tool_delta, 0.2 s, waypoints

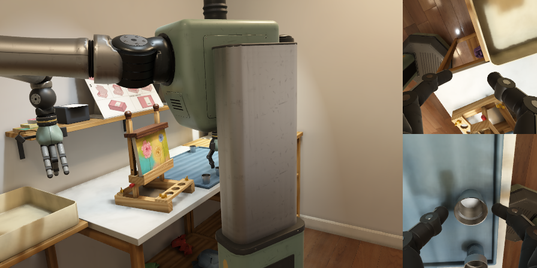R 60 507 1540, 0 100 0, 82 0 -57, 54, tips 0 -37 145, 23 102 129, 0 35 146, -23 102 129. L -501 311 1017, 0 100 1, -51 0 86, 44, tips 0 32 145, 23 -102 130, 0 -30 146, -23 -102 130. Base. Camera 560, -1 21 98, 100 6 0

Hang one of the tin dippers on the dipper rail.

R501501501500500500501t500500500i500500500r500500500 L500500500500500500501t500500500i500500500m500499500r500500501 B500500500
